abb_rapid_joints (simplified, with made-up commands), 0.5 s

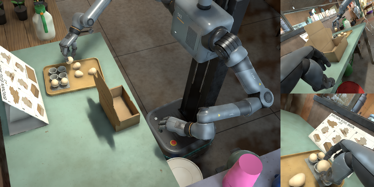R joints 55 84 -73 96 111 -15 -11, 650 -336 904, 20 26 -94, 90 34 29, 17, tips 17 23 124, 26 69 125, 6 45 63, -14 43 56. L joints -23 49 20 123 102 -68 -44, 408 315 891, 6 -38 -92, -62 71 -33, 31, tips 17 -23 124, 26 -71 125, 6 -70 124, -15 -71 121. Torso joints 644. Base. Camera 962 914 2080, -35 -54 -76, -87 49 4
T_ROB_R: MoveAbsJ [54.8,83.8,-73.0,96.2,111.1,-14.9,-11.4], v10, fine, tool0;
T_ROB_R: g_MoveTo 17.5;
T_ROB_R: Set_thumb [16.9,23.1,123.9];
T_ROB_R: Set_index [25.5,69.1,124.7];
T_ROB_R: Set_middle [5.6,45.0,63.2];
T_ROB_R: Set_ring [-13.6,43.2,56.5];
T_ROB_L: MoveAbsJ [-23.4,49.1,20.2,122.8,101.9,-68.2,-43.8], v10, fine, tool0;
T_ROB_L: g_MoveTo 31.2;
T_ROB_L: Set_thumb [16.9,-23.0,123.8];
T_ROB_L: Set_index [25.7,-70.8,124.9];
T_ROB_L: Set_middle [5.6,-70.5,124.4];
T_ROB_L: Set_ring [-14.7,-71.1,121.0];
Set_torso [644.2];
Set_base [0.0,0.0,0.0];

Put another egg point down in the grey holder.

T_ROB_R: MoveAbsJ [65.1,74.1,-83.4,83.6,101.3,-17.4,21.4], v150, fine, tool0;
T_ROB_R: g_MoveTo 1.9;
T_ROB_R: Set_thumb [18.8,33.3,122.2];
T_ROB_R: Set_index [24.6,59.6,122.5];
T_ROB_R: Set_middle [5.6,44.6,63.4];
T_ROB_R: Set_ring [-13.5,43.3,56.5];
T_ROB_L: g_MoveTo 30.8;
T_ROB_L: Set_thumb [17.0,-23.5,123.0];
T_ROB_L: Set_index [25.6,-70.9,124.9];
T_ROB_L: Set_ring [-14.5,-71.4,121.2];
